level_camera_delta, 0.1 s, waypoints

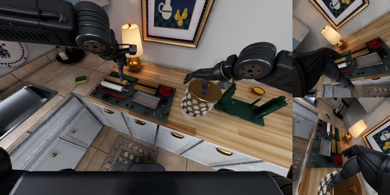R 207 322 300, 0 100 0, -57 0 82, 81, tips 13 -10 103, 18 89 104, 3 90 105, -11 90 102, -24 88 86. L -99 250 335, 0 100 0, 0 0 -100, 81, tips 13 10 103, 18 -89 104, 3 -90 105, -11 -90 102, -24 -88 86. Base. Head 0 52. Camera 662, -2 79 61, 100 2 0

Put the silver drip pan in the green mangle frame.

R493518515502510500500t500500500i500500500m500500500r500500500l500500500 L482528519503488495500 E499500
